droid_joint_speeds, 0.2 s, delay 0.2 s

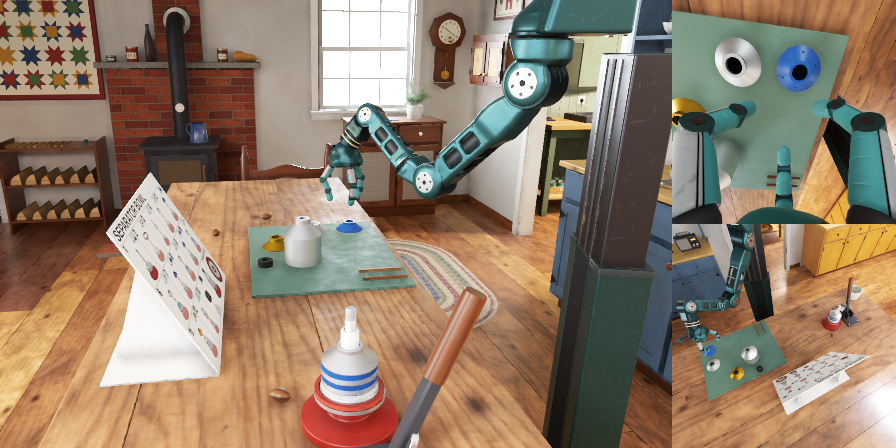R joints 37 38 92 20 -95 156, 518 -277 124, -1 1 -100, -100 7 1, 75, tips 0 -46 152, 40 23 152, -40 23 152. Torso joints 780. Base. Camera 299 1207 525, 16 -94 -31, -99 -17 0

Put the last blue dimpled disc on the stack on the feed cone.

[0.10, -0.06, -0.37, 0.03, 0.42, -0.16, 0.49, 0.000, 0.000, 0.000, 0.000, 0.000, 0.000, 0.000, 0.000, 0.000, 0.000, 0.000, 0.000, 0.00]
